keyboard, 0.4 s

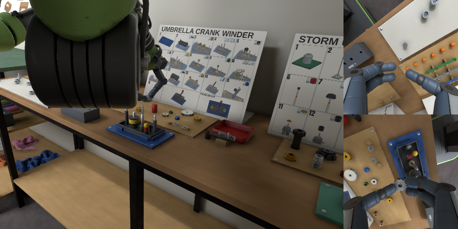R -62 211 640, 0 100 0, -75 0 -66, 15, tips 0 -17 129, 12 16 131, -12 16 131. L -359 192 862, 0 100 0, -30 0 95, 17, tips 0 18 129, 12 -17 131, -12 -17 131. Base. Camera 302, 2 37 93, 100 -5 0

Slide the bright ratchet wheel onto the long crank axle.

R> a11 r9 s22 q6 x15 L> x1
